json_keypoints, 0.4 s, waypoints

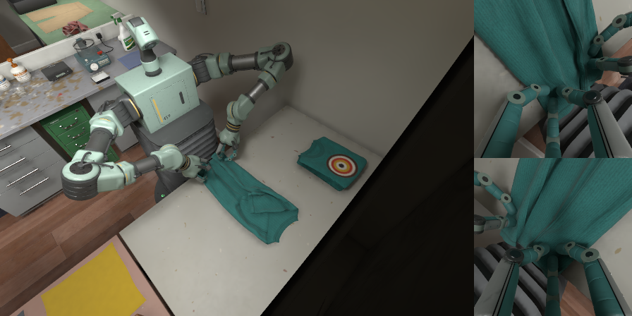R 345 -56 20, 0 47 -88, 0 -88 -47, 13, tips 0 -15 147, 13 7 146, -12 7 145. L 344 57 22, 0 -46 -89, 1 -89 46, 14, tips 0 15 146, 13 -7 147, -13 -7 146. Base. Camera 933 -335 901, -48 39 -78, 68 73 -6
{"right": {"points": [345.3, -112.4, 125.8, 345.2, -41.5, 27.6, 345.4, -70.6, 12.1], "thumb": [0.0, -15.1, 147.0], "index": [13.1, 6.5, 146.3], "middle": [-12.1, 6.6, 145.4]}, "left": {"points": [343.5, 112.4, 128.5, 343.9, 42.3, 29.7, 343.4, 72.2, 14.2], "thumb": [0.0, 15.0, 146.4], "index": [13.2, -7.2, 146.9], "middle": [-12.5, -7.3, 146.1]}, "base": [0.0, 0.0, 0.000]}

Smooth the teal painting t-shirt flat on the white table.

{"right": {"points": [331.3, -119.9, 124.9, 330.9, -47.4, 27.5, 331.1, -80.0, 10.3], "thumb": [0.0, -15.3, 147.0], "index": [13.2, 9.5, 146.6], "middle": [-15.1, 9.6, 147.4]}, "left": {"points": [330.1, 108.4, 128.7, 330.4, 38.1, 29.9, 330.0, 68.4, 14.3], "thumb": [0.0, 15.1, 146.4], "index": [13.2, -7.8, 146.3], "middle": [-12.7, -7.8, 146.6]}, "base": [-0.1, -0.1, 0.000]}
